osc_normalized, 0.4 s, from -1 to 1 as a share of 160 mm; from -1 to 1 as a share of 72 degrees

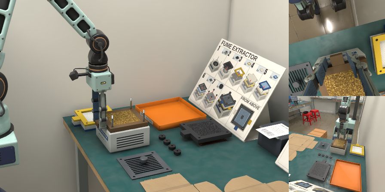R 400 53 103, 0 0 -100, -1 100 0, 52. Base. Camera -48 -1366 806, 37 85 -38, 92 -39 1

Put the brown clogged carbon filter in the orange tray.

[0.000, 0.000, 0.000, 0.000, 0.000, 0.000, 0.71, 0.000, 0.000, 0.000]
